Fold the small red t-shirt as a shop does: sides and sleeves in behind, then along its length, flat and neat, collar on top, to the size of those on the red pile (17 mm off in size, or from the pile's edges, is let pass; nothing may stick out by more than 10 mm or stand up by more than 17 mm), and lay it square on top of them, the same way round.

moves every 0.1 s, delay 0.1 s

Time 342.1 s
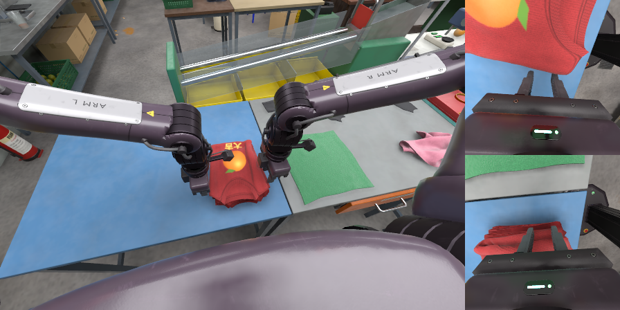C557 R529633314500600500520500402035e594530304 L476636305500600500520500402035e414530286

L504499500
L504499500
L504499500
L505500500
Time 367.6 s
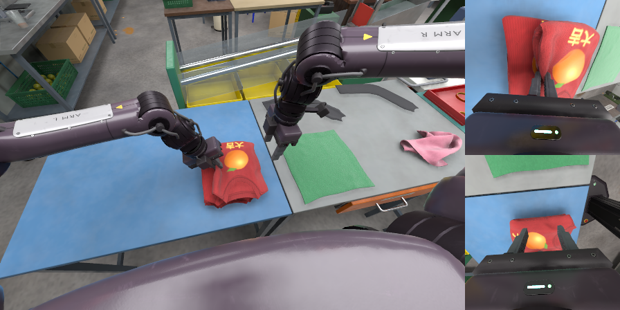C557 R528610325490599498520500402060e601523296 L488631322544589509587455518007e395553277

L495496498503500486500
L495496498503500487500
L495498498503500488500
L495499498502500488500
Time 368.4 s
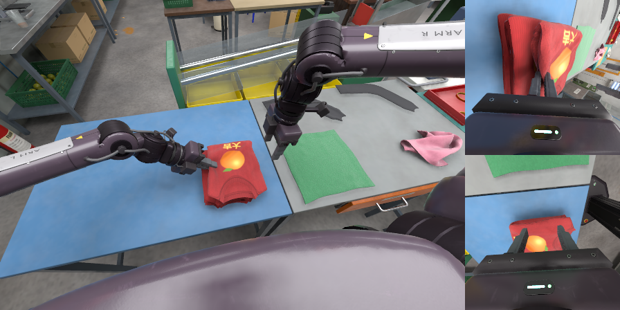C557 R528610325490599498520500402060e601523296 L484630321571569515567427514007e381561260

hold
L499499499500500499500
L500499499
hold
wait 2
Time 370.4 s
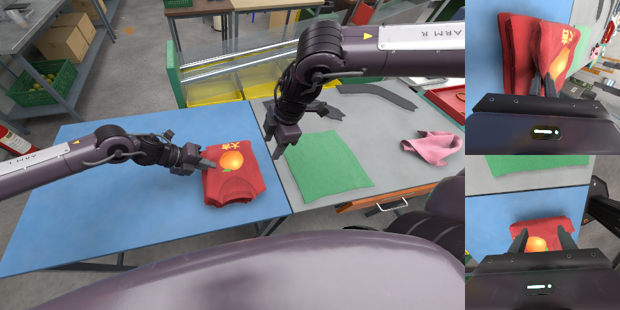C557 R528610325490599498520500402060e601523296 L484630321573567515566426514007e381562260

L505500500500500502500
L506500500500500503500
L507501501499500504500
L506501500499500504500e508495512
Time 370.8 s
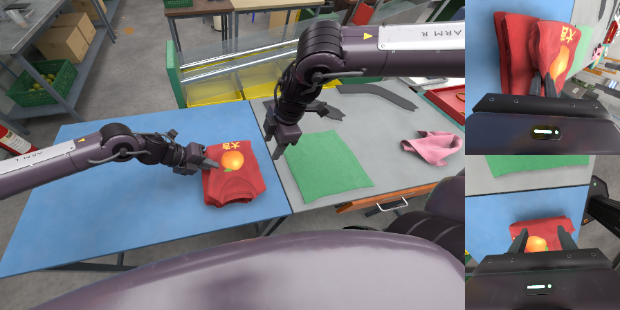C557 R528610325490599498520500402060e601523296 L486631322570570515568428514007e383562263

L506501500500500504500
L505500500500500503500
L504500500499500502500
L502500500
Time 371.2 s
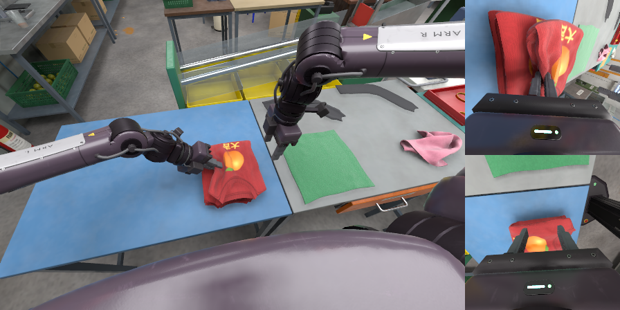C557 R528611325490599498520500402060e601523296 L489631322566573514572432515007e386561267

L501500499500500501500
hold
hold
L500500499499500503500
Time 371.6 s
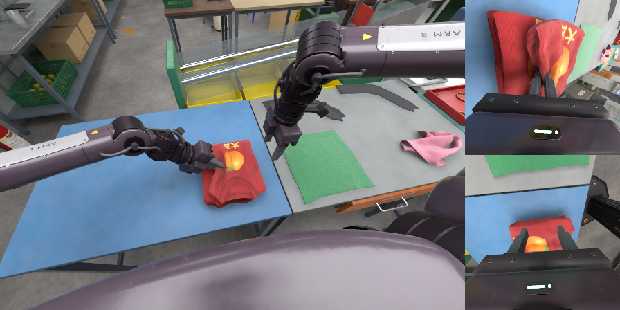C557 R528611325490599498520500402060e601523296 L489632322565574514573433515007e386560267

L501500499498500508500
L502500500498500512500
L502500499497500514500
L502501499497500516500
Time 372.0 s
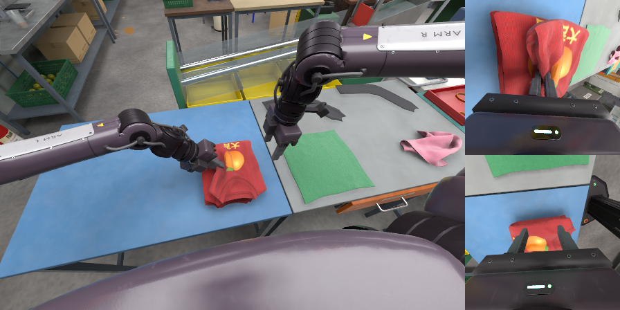C557 R528610325490599498520500402060e601523296 L490632322555583512581444517007e392556274

L502501500497500517500
L502501499496500517500e534482526
L502502499496500517500
L501502499497500516500
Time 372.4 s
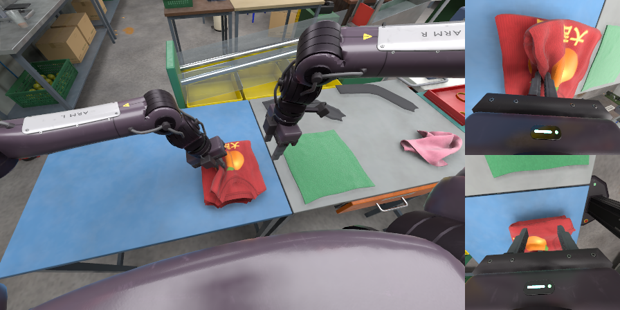C557 R528610325490599498520500402060e601523296 L490632322532594507592467520007e406548285

L501502499497500515500
L500502498497500514500e533497514
L500502498498500512509e529504511
L498503498498500508500
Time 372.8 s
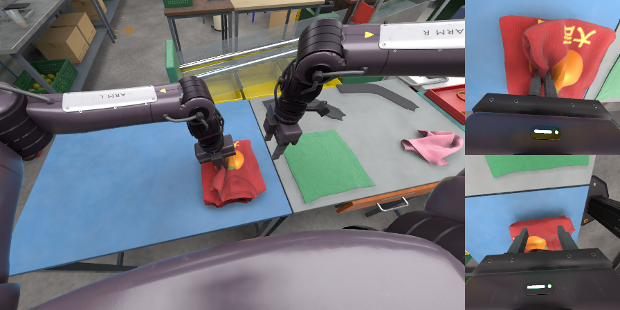C557 R528610325490599498520500402060e601523296 L491632323511599503597489521007e420546291

L495503498499500504518
L494503497
L493502497500500500527
L494501497
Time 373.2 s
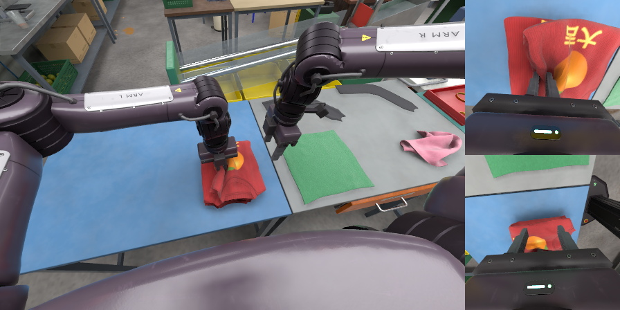C557 R528611325490599498520500402060e600523296 L489634322505600501598495521027e421547291

L495501498500500499509
L495500498
L495500497500500500509e498496499
L494500498
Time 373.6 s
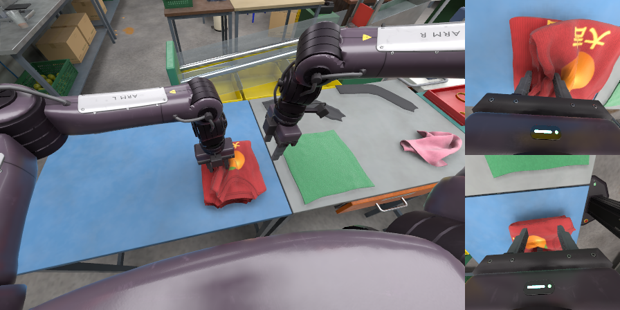C557 R528611325490599498520500402060e601524296 L487634322505600501598494521050e419547291

L494500498
L496501498500501499500
L499502499501501497500
L499503499501500496500
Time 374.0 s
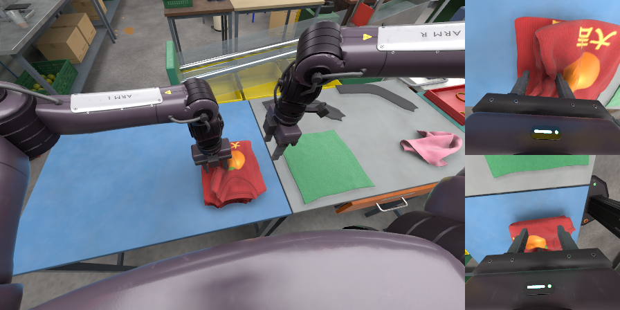C557 R528611325490599498520500402060e600523296 L485634321506600501598493520052e416547290

L499503498501499496500
L499503498
hold
hold
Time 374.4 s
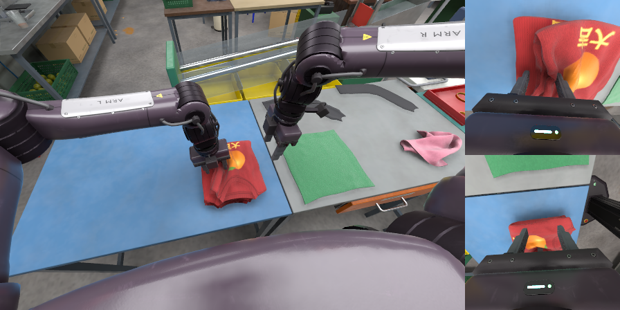C557 R528611325490599498521500402060e601523296 L485635322511599503597488521052e413548289

L499502499
hold
hold
L500501499500500500497
L501502499500500499493
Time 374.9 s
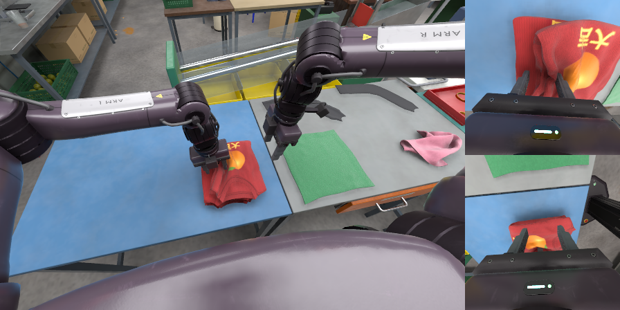C557 R528611325490599498520500402060e601523296 L485635321511599503597488521052e413548289

L502502499
L502502499500500499489
L502501500
L500501499500500499496
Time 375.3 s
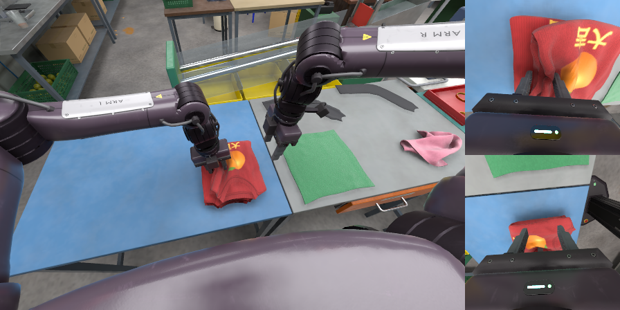C557 R528611325490599498520500402060e600523296 L486635322513599503597487521041e413549289

L501501499
L500502499500500499497
L501502499
L501502499501500499496
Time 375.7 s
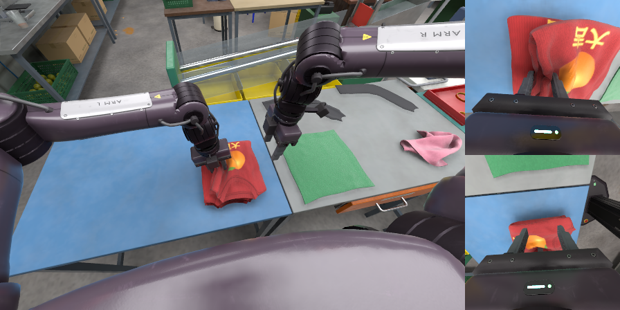C557 R528611325490599498521500402060e601523296 L487635322515599503597485521035e413549288

L502501499501500498500
L501501499500500498496
L501502499500500498500
L501502499500500498496
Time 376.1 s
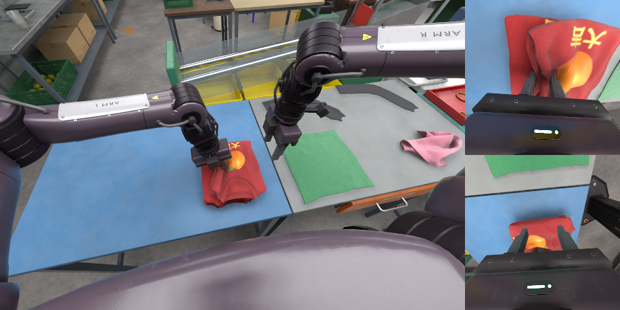C557 R528611325490599498520500402060e601523296 L488635322518598504596481521027e411550288

L502502499501500498500
L501501499501500497496
L502501499501500496500
L501501499500500496496
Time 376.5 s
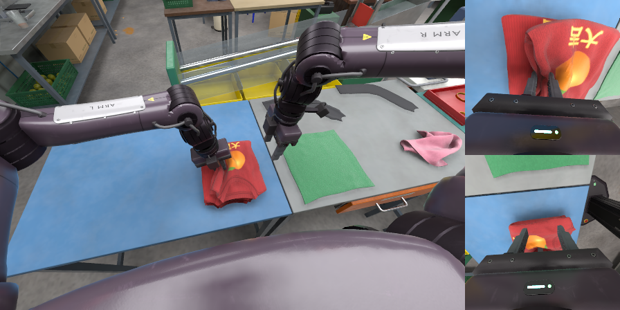C557 R528611325490599498520500402060e601523296 L489635322523597505595477520020e409551287

L502502499501500496500
L502502499501500495495
L502501499501500494500
L501501499501500494494
